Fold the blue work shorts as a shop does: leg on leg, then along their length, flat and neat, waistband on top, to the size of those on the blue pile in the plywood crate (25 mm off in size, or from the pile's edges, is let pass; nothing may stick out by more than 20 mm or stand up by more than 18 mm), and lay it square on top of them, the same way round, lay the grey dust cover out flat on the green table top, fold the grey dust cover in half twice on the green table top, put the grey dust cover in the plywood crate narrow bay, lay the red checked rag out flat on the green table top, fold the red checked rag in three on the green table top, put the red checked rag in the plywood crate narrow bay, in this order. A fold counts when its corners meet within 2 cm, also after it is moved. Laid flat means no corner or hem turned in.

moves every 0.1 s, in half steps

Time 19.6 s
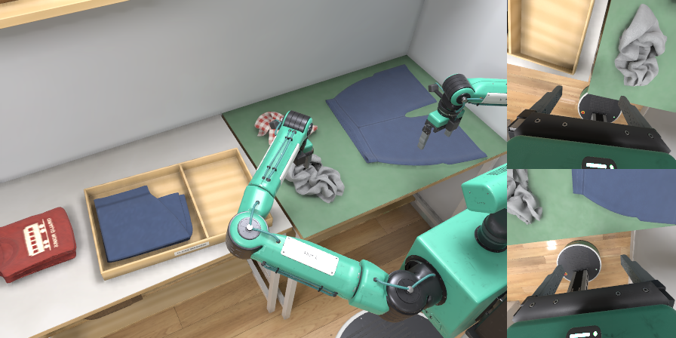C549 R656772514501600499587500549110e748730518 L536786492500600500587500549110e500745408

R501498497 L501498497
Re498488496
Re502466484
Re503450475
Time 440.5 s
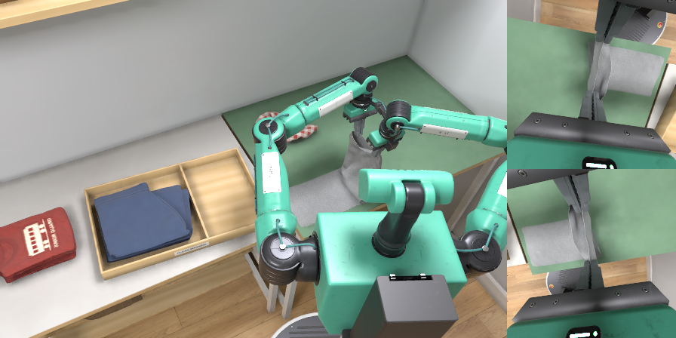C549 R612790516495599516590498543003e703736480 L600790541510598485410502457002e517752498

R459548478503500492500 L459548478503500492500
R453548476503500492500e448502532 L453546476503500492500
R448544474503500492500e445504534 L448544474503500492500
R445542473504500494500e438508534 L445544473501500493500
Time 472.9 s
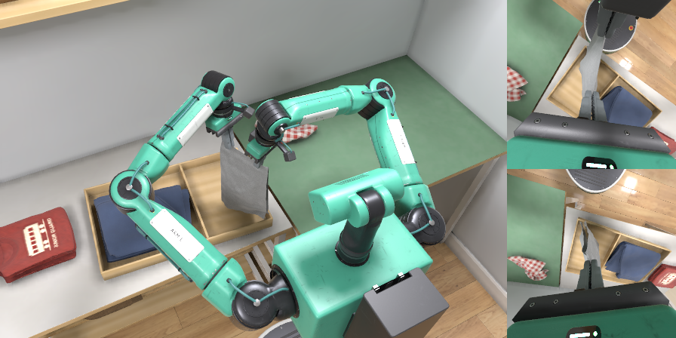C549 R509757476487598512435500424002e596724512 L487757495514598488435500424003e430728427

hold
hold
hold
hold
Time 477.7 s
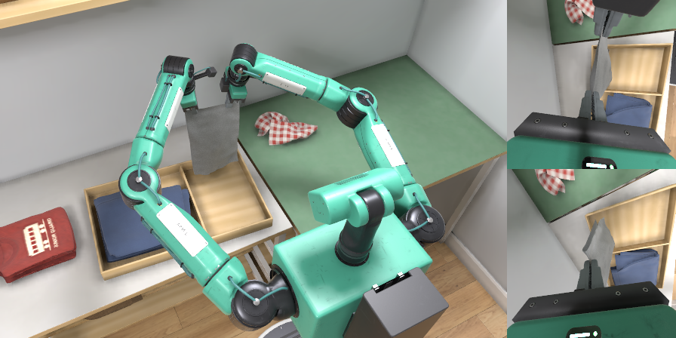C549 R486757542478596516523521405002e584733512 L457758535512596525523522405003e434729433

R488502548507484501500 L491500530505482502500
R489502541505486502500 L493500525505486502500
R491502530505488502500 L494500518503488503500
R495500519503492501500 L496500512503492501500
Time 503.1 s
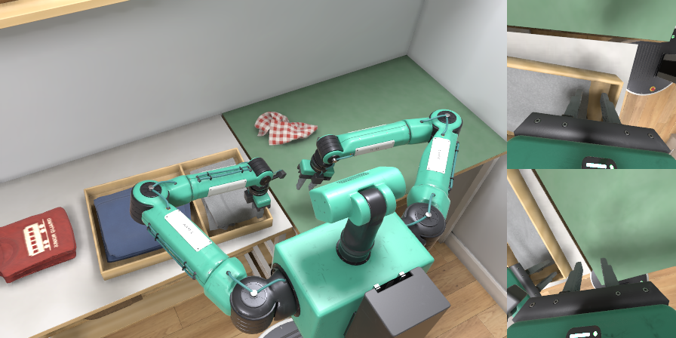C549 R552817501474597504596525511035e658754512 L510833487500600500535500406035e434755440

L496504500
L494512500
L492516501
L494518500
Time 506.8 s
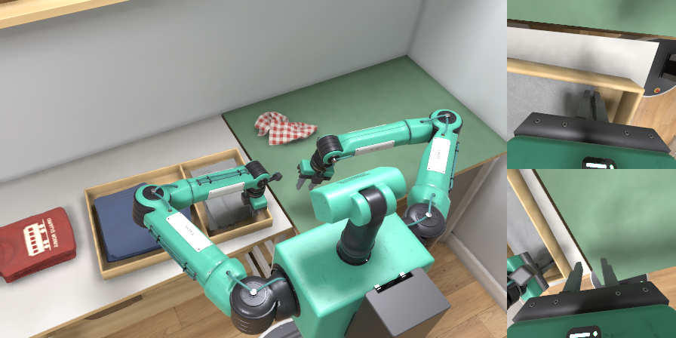C549 R552817500474597504596525511035e657754512 L508841491500600500536500407007e435760440

L495506504
L496506506
hold
hold
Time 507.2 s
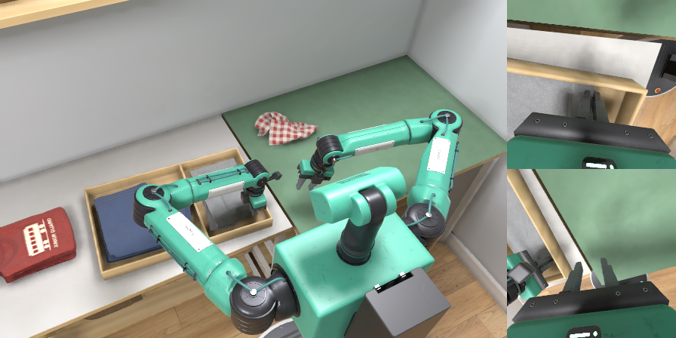C549 R552817501474597504596525511035e657754512 L507841492500600500536500407007e435760440

hold
L497502499
L497498499
L496492502
L496484502
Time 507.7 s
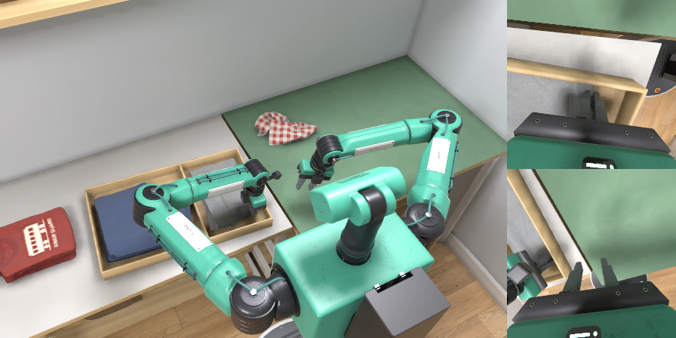C549 R552817501474597504596525511035e657754512 L507840493500600500536500407005e435760440

L496480502500500500495e501486502
L496480502
L496482502
L494482502
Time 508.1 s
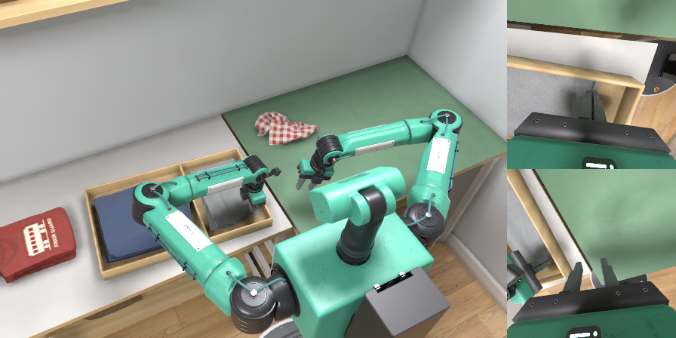C549 R552817501474597504596525511035e657754512 L506836493500600500536500407001e435757440

L494486502
L496490502
hold
hold
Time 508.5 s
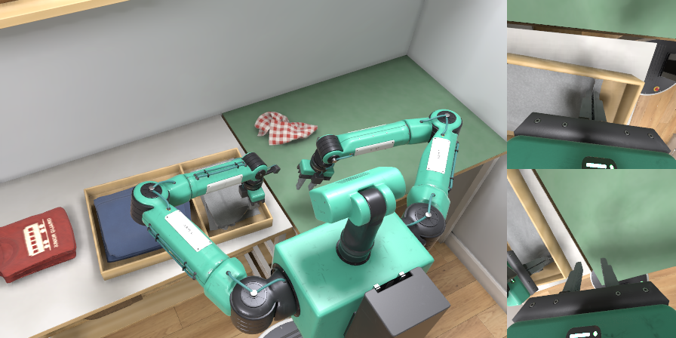C549 R552817501474597504596525511035e657754512 L506834494500600500536500407001e435756440

hold
R499498498500506500500 L496492500
R497498497497512499500 L492484501501498497500
R494498496493520499500 L485476506502498495500
R490498498490526498500 L480470508501498493500
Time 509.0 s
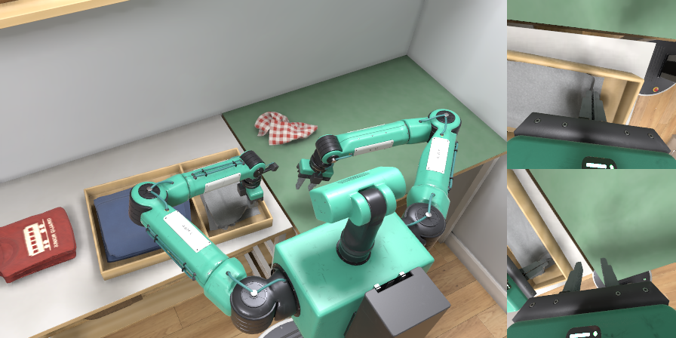C549 R552817501475597504597525503035e656754512 L504832495502600500537500407001e433755438

R488500496490530498500 L476466510501498493500
R487500495490528498500 L475466508501496493500
R484498494490530498500 L475468508504496494500
R482496494491530499500 L474468511504496494500
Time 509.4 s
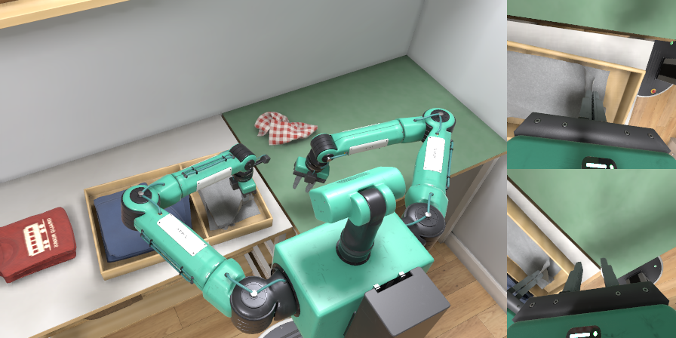C549 R549817500478597501595522480035e652755514 L499825497507600502539499408001e429753434

R480498493491528499500 L474470511501498493500e487488484
R479498491490528498500 L473472509501498493500
R477498492492530497500e463494511 L473474509501496493500
R475500493494530496500 L471474508501494493500
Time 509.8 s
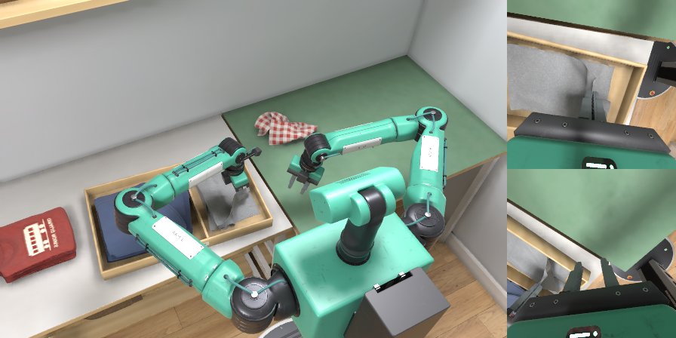C549 R545817499479598500589519459035e646755516 L494819499512599503541498409001e426751430

R470500491493530494500 L469474509500494494500
R467502488493528494500 L467474509500494494500
R462504487495530493500 L466476507500494494500
R460506486495530493500 L466478506500494494500
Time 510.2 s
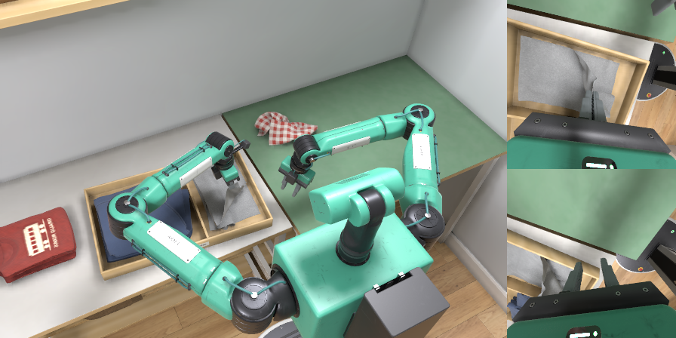C549 R538818497484599499579513440035e636754519 L487815502516599504544496410001e423751426

R457506485495530493500 L464478506500494494500
R455508484495528493500 L466478507499494492500
R452510483495528493500 L471480508501494491500
R452510483493530494500 L473482507501494493500e490500487
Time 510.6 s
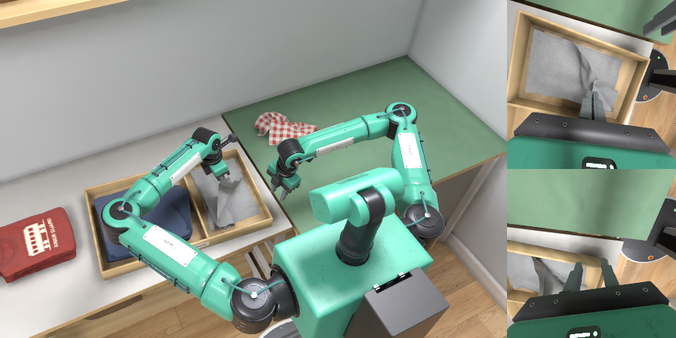C549 R529820495488599499567507426035e623755520 L480811503521598504547493412001e420751422

R455512484496530495500 L474486506500494494500e494496492
R455514484496528495500 L479488507500494496500
R455526484499524492500 L483492505
R455528486501522491500 L485488506
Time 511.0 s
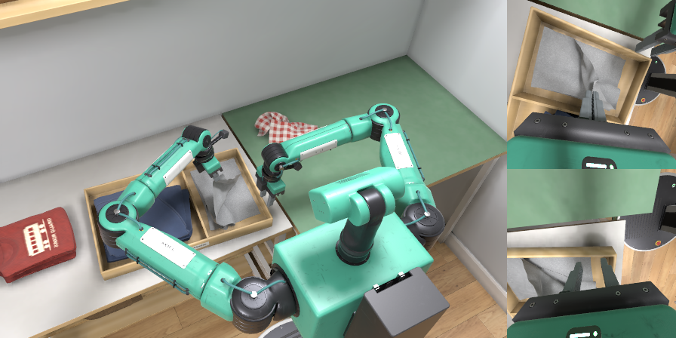C549 R518824491494600498548501412035e609756520 L475808505525597505550492414001e418751420

R460534486503518492500 L489492505500500500500
R465534489504516494500 L493494503
R473528492502512495500 L496496502
R480520493501508497500 L498498501
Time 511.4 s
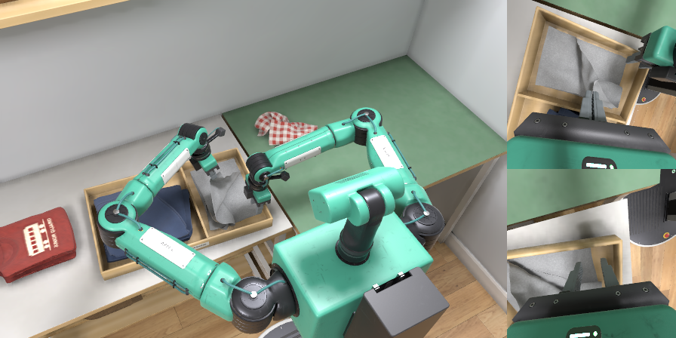C549 R510831489499600500538500407035e597760519 L472807506525597505550491414001e418751419

R490508496502504499500 L500498500
R499502498500502500500
hold
hold
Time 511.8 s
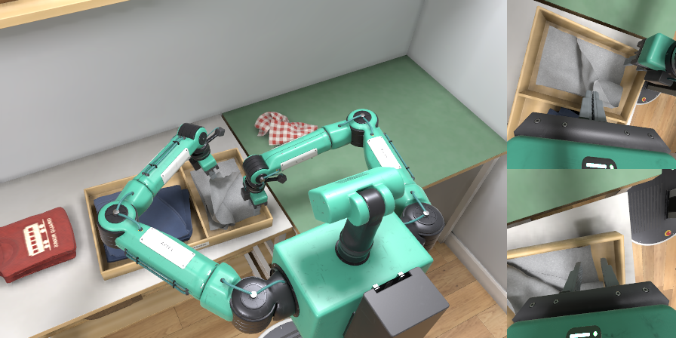C549 R509832489500600500536500407035e595760518 L472807506525597505550491414001e418751419

R501498497
hold
L504498498
hold
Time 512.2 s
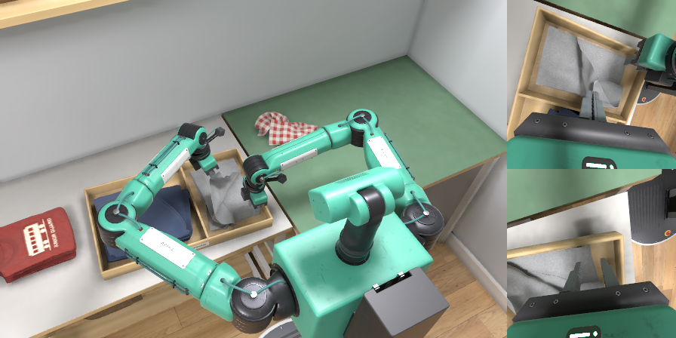C549 R509832489500600500536500407035e595760518 L472807506525597505550491414001e418751419

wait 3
R502498499
hold
R502500499
R502504499
R499510498
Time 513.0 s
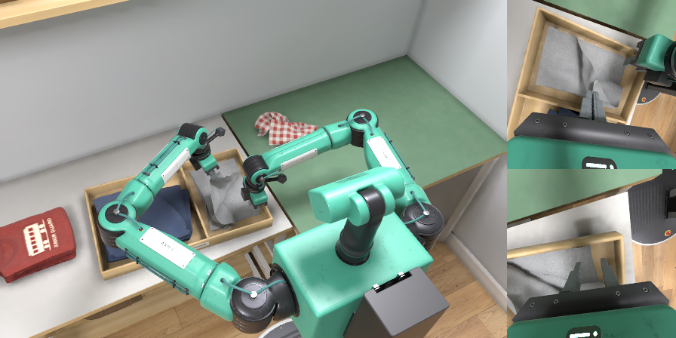C549 R509832489500600500536500407035e595761518 L472807506525597505550491414001e418751420

R499518498
R499524498
R499526498
R500524500
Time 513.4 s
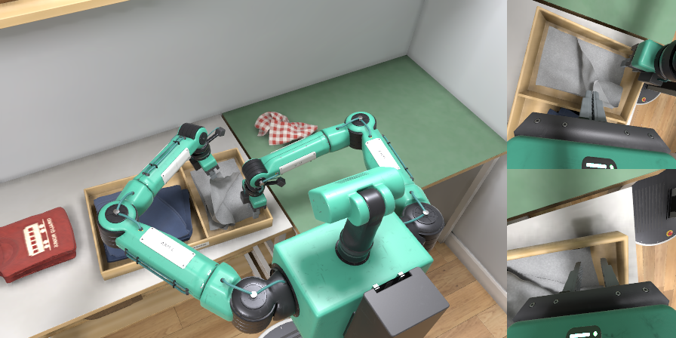C549 R508837489500600500536500407035e594763518 L472807506525597505550491414001e418751420

R502522499
R502520499
R502514499
R502508499
